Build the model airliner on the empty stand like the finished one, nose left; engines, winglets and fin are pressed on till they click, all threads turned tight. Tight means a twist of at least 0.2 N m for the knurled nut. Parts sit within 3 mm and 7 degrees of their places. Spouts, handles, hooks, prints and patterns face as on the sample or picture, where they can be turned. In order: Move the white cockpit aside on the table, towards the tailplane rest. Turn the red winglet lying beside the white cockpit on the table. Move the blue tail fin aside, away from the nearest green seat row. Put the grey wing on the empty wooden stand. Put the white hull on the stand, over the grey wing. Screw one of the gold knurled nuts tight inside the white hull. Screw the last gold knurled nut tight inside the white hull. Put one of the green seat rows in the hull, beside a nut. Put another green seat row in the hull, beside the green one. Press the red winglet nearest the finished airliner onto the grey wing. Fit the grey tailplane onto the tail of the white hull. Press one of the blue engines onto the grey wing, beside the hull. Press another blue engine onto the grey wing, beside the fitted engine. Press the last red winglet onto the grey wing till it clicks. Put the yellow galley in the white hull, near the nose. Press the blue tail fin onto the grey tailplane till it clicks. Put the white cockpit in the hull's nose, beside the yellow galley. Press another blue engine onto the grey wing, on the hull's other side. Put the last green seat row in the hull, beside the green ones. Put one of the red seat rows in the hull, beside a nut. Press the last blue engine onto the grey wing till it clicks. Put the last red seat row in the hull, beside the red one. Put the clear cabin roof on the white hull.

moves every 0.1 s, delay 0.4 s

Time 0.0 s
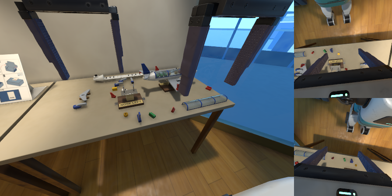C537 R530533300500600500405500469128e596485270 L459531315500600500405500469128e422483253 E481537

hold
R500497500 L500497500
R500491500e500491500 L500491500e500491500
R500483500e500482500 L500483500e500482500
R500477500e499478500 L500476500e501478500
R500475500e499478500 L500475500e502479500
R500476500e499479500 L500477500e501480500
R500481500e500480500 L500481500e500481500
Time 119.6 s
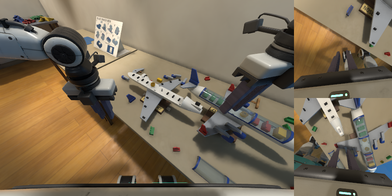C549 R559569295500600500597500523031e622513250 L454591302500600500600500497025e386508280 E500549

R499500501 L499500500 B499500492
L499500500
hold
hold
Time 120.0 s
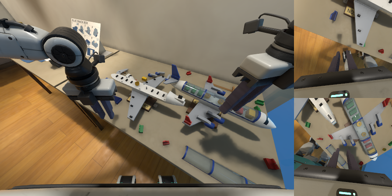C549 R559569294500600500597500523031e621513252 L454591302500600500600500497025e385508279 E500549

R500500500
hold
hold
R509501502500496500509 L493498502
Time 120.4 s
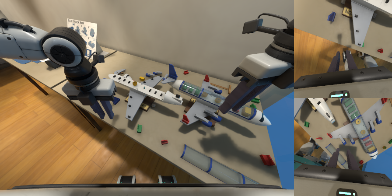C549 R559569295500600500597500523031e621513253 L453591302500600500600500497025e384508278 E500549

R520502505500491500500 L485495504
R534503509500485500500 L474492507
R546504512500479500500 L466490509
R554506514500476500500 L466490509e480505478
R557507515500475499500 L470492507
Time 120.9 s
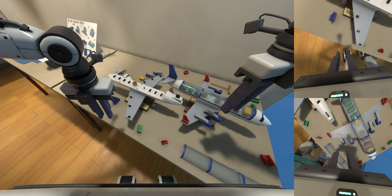C549 R563570296500600500596500529031e622515251 L450590303500600500600500497025e381509276 E500549

R557510515500474499500 L478494505
R557512515500474499500 L486496504
R557515514501475499500 L494498502
R556518514501475499500
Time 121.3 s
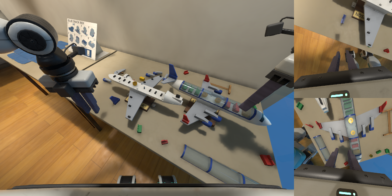C549 R586572301499600500580501560040e628525243 L436586307501600500600499497025e372512267 E500549

R554521514500475499500
R553523515500476499500
R552526515501476499500e499500502
R550530514501477499500e499499505 L500500500
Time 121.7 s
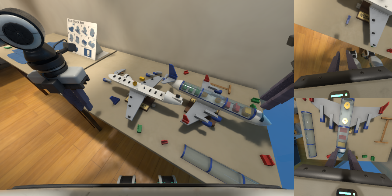C549 R610578307499600500551501586040e629531238 L432585308500600500600499497025e371513265 E500549

R544536512501481499500e498499507
R535543510501485499500e498501508
R523543507501490498500e499505508
R512539504501494498500
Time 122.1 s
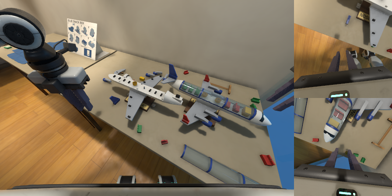C549 R633590313499600499518501598040e629532239 L432585308500600500600500497025e371513265 E500549

R504529503
R501518502
R500508501
hold
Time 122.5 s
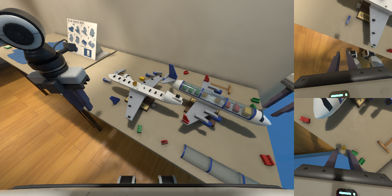C549 R644609315500600499501501600040e629534243 L432585308500600500600500497025e371513265 E500549

hold
hold
R499506500500500501500
R498512500
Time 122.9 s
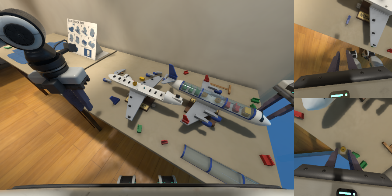C549 R645613316500600500500500600040e629535243 L432585308500600500600500497025e371513265 E500549

R499514500
R499513500
R500510500
R500507500
R500504500
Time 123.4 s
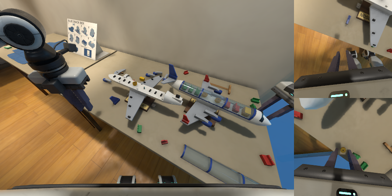C549 R644617316500600500500500600040e628535244 L432585308500600500600500497025e371513265 E500549

hold
hold
R500499500500500500474
hold
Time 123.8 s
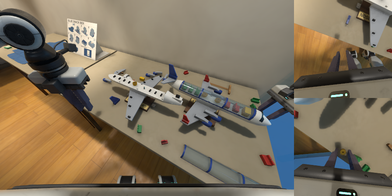C549 R644621316500600500500500600040e628536245 L432585308500600500600500497025e371513265 E500549

R500500500
hold
hold
hold
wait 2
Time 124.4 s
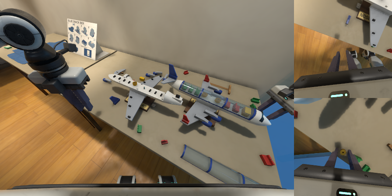C549 R644621316500600500500500600040e628536245 L432585308500600500600500497025e371513265 E500549

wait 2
R500490500
R498478501500499500500
R489464502500496500500
R478455504500492500500
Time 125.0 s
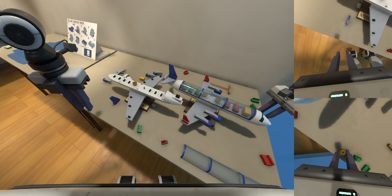C549 R644621316500600500500500600023e628536245 L432585308500600500600500497025e371513265 E500549

R465457506499486500500
R453465509499481500500e497488507
R447471510499479500500e495486513
R444474510500478501500e494487515
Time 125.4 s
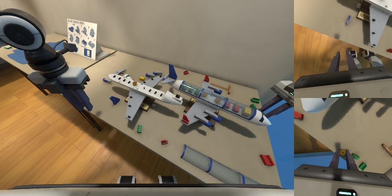C549 R641609317500600501496499600023e629534242 L432585308500600500600500497025e371513265 E500549

R443475510500478501500e492486518
R443475511500478501500e489483523
R443476511500477500500e486482526
R443479510500477500500e484482526
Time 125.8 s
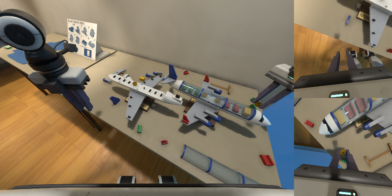C549 R620594321500600500468500595023e627528247 L432585308500600500600500497025e371513265 E500549

R443480511500477501500
R442482511500477501500
R441486511500477501500
R440489511500477501500
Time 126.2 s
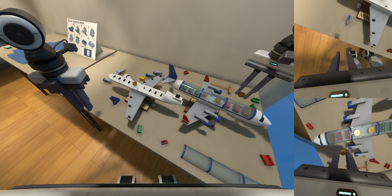C549 R594583326501600500437501578023e621520258 L432585308500600500600500497025e371513265 E500549

R440491512500477501500e467485531
R439493512500476501500
R439496511500476500500
R439499511500476500500
